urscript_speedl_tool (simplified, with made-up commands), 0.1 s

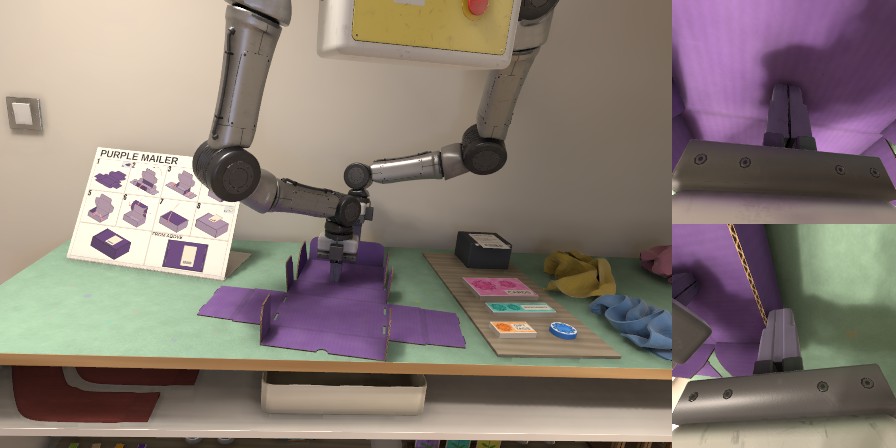R 76 399 1184, -2 98 -20, 11 20 97, 0. L 32 451 1049, 0 100 0, 99 0 -11, 0. Base. Camera 466, 2 29 96, 100 -7 0

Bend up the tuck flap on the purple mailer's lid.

right: speedl(in_tool([0.003, -0.053, 0.017, 0.05, -0.04, 0.01]), a=5)
right: rq_move(254)
left: speedl(in_tool([0.000, 0.000, 0.000, 0.00, 0.00, 0.00]), a=5)
left: rq_move(241)
set_base([0.000, 0.000, 0.00])
